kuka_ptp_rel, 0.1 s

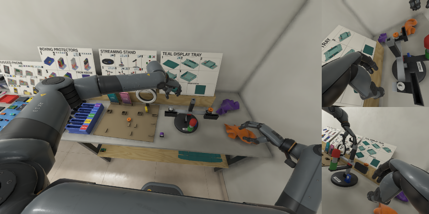R joints -11 14 41 113 84 -83 -42, 430 -404 183, 32 50 -81, 82 28 49, 36, tips 17 20 124, 26 73 125, 6 73 125, -15 73 121. L joints 72 46 -74 97 73 -46 12, 619 -14 239, 2 1 -100, -55 83 -1, 50, tips 16 -13 123, 27 -79 124, 6 -80 125, -13 -41 67. Torso joints 756. Head 6 50. Camera 127 8 706, 64 7 -77, 10 -99 0

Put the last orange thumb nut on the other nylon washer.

R: PTP_REL {A1 -0.03, A2 -0.06, A3 -0.05, A4 -0.01, A5 -0.05, A6 0.04, A7 -0.08}
R: GRIP(36.1)
L: PTP_REL {A1 -1.97, A2 3.67, A3 -0.45, A4 2.17, A5 -0.98, A6 1.70, A7 1.00}
L: GRIP(49.7)
